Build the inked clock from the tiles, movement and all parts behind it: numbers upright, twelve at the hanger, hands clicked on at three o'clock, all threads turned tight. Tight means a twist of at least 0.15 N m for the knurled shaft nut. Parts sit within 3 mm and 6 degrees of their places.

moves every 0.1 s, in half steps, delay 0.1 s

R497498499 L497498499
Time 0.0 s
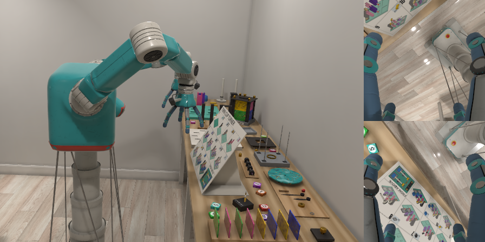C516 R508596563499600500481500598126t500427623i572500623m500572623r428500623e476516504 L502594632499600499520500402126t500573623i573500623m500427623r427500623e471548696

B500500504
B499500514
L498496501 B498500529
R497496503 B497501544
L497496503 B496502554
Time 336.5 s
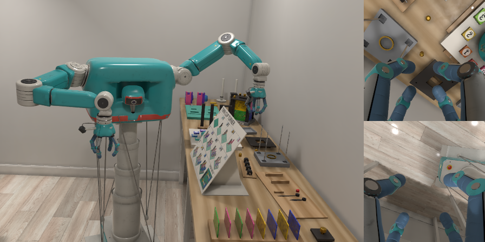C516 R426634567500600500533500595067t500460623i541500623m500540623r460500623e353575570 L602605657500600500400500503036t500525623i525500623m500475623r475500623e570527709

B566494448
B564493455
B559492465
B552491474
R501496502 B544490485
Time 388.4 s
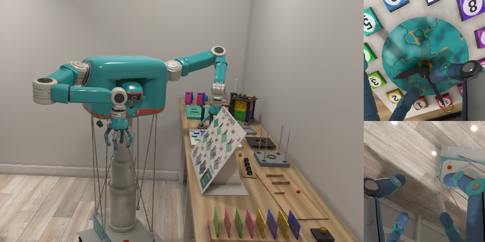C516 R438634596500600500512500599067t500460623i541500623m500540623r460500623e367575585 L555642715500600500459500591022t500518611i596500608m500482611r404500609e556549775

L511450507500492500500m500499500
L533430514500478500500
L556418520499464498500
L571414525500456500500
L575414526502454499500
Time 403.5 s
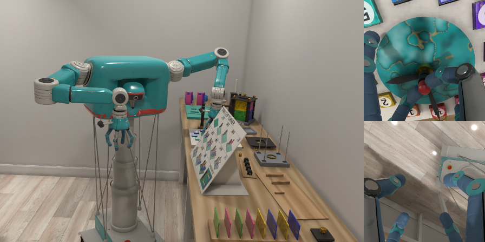C516 R439634596500600500513500599067t500460623i541500623m500540623r460500623e368576586 L556647715500600500446500584009t500511610i575500622m500489610r425500622e560550773

Lt500499499m500502499
L500498500t500501500m500499500
Lt500502500m500498500
Lt500503500m500497500
hold
hold
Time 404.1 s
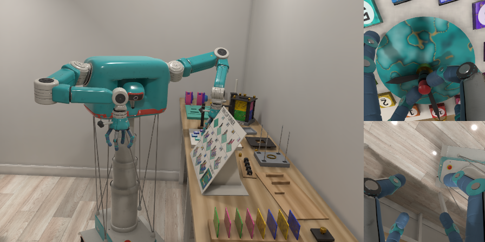C516 R439634596500600500513500599067t500460623i541500623m500540623r460500623e368576586 L556647715500600500446500584015t500514610i575500622m500486610r425500622e560550772

Lt500501501i510500495r490500495
L498496501t500501501i512500494m500499501r486500492
L500482500t500502501i515500491m500499501r484500490
L501466502i511500492
L501458502i509500493r491500493
L500460500i507500495m500499500
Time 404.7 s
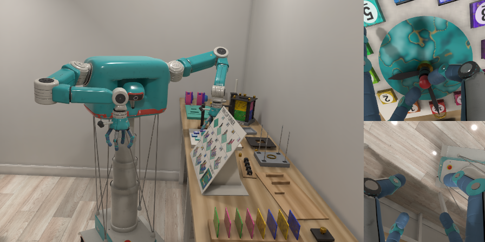C516 R439634596500600500513500599067t500460623i541500623m500540623r460500623e368576586 L556644715500600500445500584018t500516611i589500614m500485611r410500614e559549774

L500474500
Lr498500498
hold
Li501500499r499500499
Lt500498505i498500501m500510501r505500504
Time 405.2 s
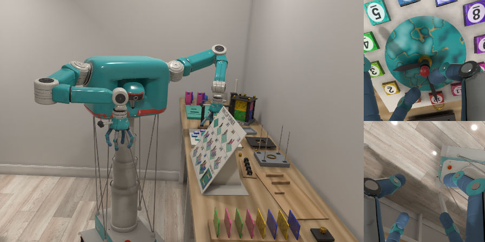C516 R439634596500600500513500599067t500460623i541500623m500540623r460500623e368576586 L556639715500600500446500584019t500516611i595500610m500484611r405500609e557546776

Lt500487507i490500508m500511501r517500511
Li489500508m500511501r520500512
Lt500490504i485500509m500511500r525500513
Lt500498503i474500512m500508501r526500510
Lt500501503i473500511m500505503r527500507
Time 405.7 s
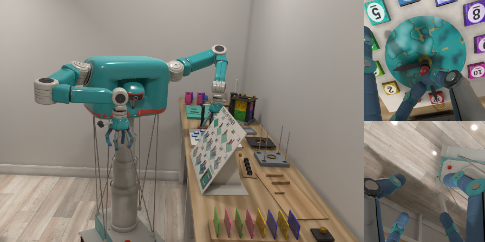C516 R439634596500600500513500599067t500460623i541500623m500540623r460500623e368576586 L556639715500600500446500584000t500506620i577500622m500496614r430500624e557546776

Li473500508m500501504r527500505
Li472500505m500498505r528500502
Lt500500501i472500502m500496505r524500500
Lt500501501i472500499m500495505r523500499
Li472500496r521500498
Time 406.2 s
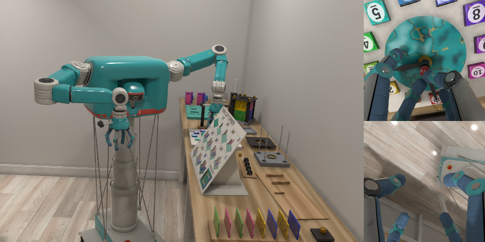C516 R439634596500600500513500599067t500460623i541500623m500540623r460500623e368576586 L556639715500600500446500584000t500507623i541500630m500494620r464500628e557546776

Li473500494m500498502r519500497
Li480500494r519500496
hold
hold
L499496503
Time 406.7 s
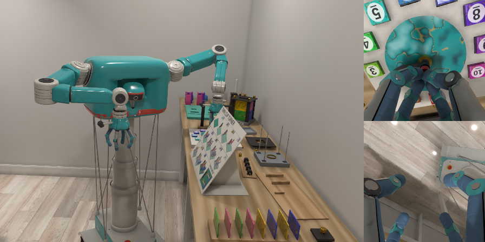C516 R439634596500600500513500599067t500460623i541500623m500540623r460500623e368576586 L556639715500600500446500584003t500508623i510500624m500491623r489500624e557546776

hold
hold
hold
L500504500
L500510500
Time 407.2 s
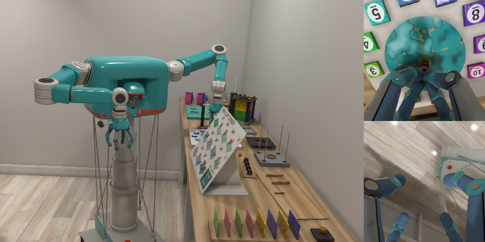C516 R439634596500600500513500599067t500460623i541500623m500540623r460500623e368576586 L556639715500600500446500584003t500508623i510500624m500491623r491500624e557547776

L498512501
L498508501
L499508503
L499510503
L498512501t500501500i498500499r502500499
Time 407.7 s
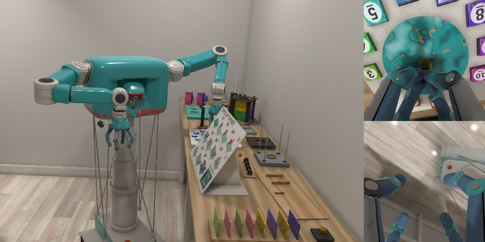C516 R439634596500600500513500599067t500460623i541500623m500540623r460500623e368576586 L556642715500600500446501584003t500508623i510500624m500491623r491500624e558548775

L499518503i497500499
L499520503t500502501i496500499m500501500r503500499
L499522503i495500499m500501501
Lt500502502r504500499
Lt500502503i494500499r505500499
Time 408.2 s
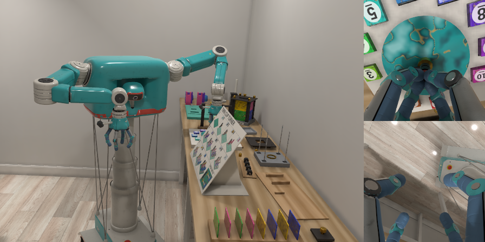C516 R439634596500600500513500599067t500460623i541500623m500540623r460500623e368576586 L556642715501600499446501584003t500508623i509500624m500492623r491500623e558548774

L499512503
L499500503
L501494502t500500499i500500499m500500499r501500499
L501490502t500500497i500500497r502500499
L501484502t500500496i502500498r501500498
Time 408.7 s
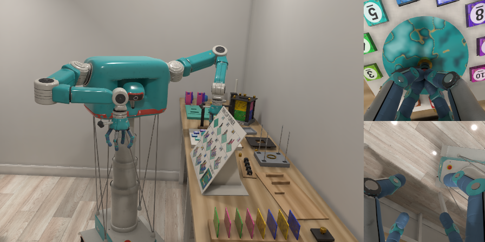C516 R439634596500600500513500599067t500460623i541500623m500540623r460500623e368576586 L556641715500600500445500584003t500508623i509500624m500491623r491500623e558547775

L498482501t500500499i499500498r501500499
L498486501t500500501i499500500
hold
hold
Li499500500
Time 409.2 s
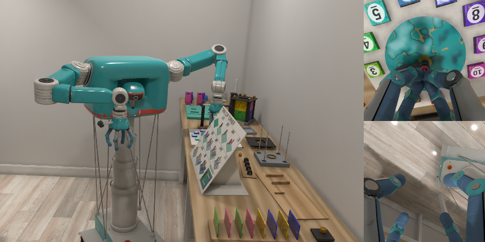C516 R439634596500600500513500599067t500460623i541500623m500540623r460500623e368576586 L556638715500600500446500584004t500509623i509500623m500491623r491500623e557546776

Lt500509501i523500507m500496495r477500507
Lt500518496i571500497m500492488r429500497
Lt500520490i585500484r415500484
Lt500515488
hold
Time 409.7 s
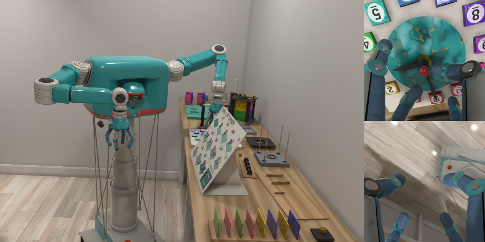C516 R439634596500600500513500599067t500460623i541500623m500540623r460500623e368576586 L556639715500600500446500584029t500527615i584500618m500485611r417500618e557546776

Lt500499496
hold
Lt500496499m500499500
Lt500495499
Lt500494500
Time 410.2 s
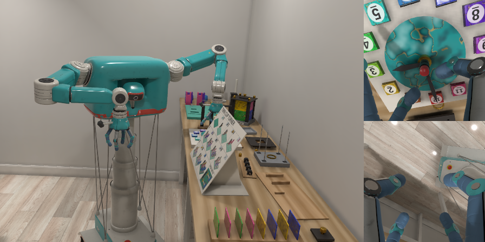C516 R439634596500600500513500599067t500460623i541500623m500540623r460500623e368576586 L556639715500600500446500584029t500525611i596500609m500483611r404500609e557546776

Lt500493500
hold
Lt500499499m500503499
Lt500495497i498500502m500510495r503500503
Lt500499500i499500500m500503499r500500501
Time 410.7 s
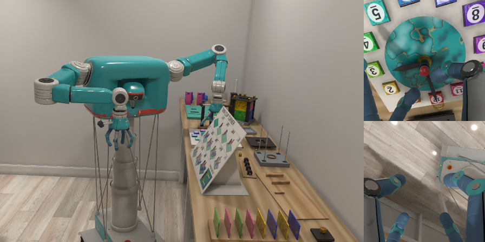C516 R439634596500600500513500599067t500460623i541500623m500540623r460500623e368576586 L556639715500600500446500584022t500519610i596500609m500484611r404500608e557546776

Lt500494498i498500502m500507496r503500503
Lt500501502i501500499m500494503r499500499
Li503500497
Lt500502502i503500497
Lm500497501
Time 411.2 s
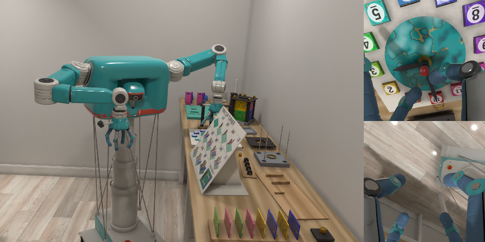C516 R439634596500600500513500599067t500460623i541500623m500540623r460500623e368576586 L556639715500600500446500584020t500517611i595500610m500484611r405500610e557546776

hold
L500494500t500504500i502500498m500496500
L498476494500502500500t500512501m500488500
L491454482500506500500t500514501m500486501
L476440453499516498500
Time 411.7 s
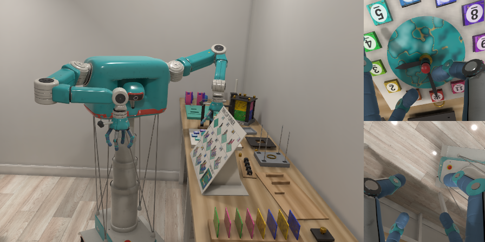C516 R439634596500600500513500599067t500460623i541500623m500540623r460500623e368576586 L555634713500600500447500585038t500526612i594500611m500475611r405500610e556545776

L464434426499524498500m500493501r498500498
L458434409500528500500
L455436406500530500500e543520409
L454436408500530500500e537512399
L455438408500530500500e529502393
